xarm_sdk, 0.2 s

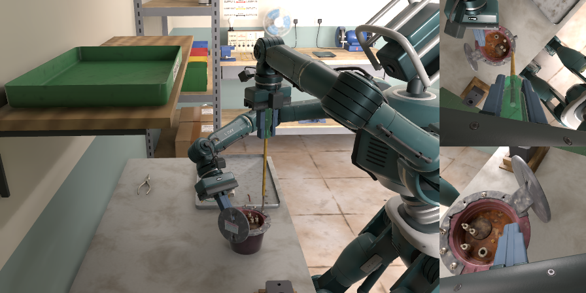R 495 39 100, -37 62 -69, 80 59 10, 0. L 401 3 332, 0 -1 -100, -91 -42 0, 23. Base. Camera 568 956 703, -4 -92 -39, -100 5 -1
right.set_servo_cartesian([495.3, 38.8, 100.1, 171.7, -45.6, 132.0])
right.set_gripper_position(0)
left.set_servo_cartesian([401.0, 2.9, 331.9, 179.8, -0.6, -65.3])
left.set_gripper_position(179)
base.move(0.0, 0.0, 0.0)

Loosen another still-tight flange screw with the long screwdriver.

right.set_servo_cartesian([495.6, 37.9, 94.2, 172.6, -45.1, 131.3])
left.set_servo_cartesian([402.0, 2.5, 328.8, 179.4, -0.3, -65.2])
left.set_gripper_position(2)
